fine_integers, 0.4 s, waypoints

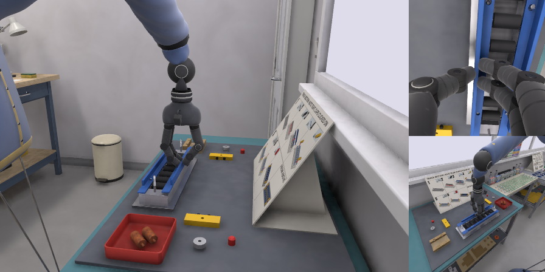R 674 -36 84, 0 0 -100, -97 23 0, 1, tips 0 -13 176, 15 10 177, -15 10 178. Base. Camera 665 -941 442, 8 95 -30, 100 -8 1
67446,-3645,8371,19544,-24575,6,53,0,-1269,17595,1517,1042,17749,-1517,1025,17775,0,0,0

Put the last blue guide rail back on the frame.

67413,-3611,7642,19547,-24585,13,0,0,144,16907,1517,1,17283,-1517,-17,17308,6,6,-2
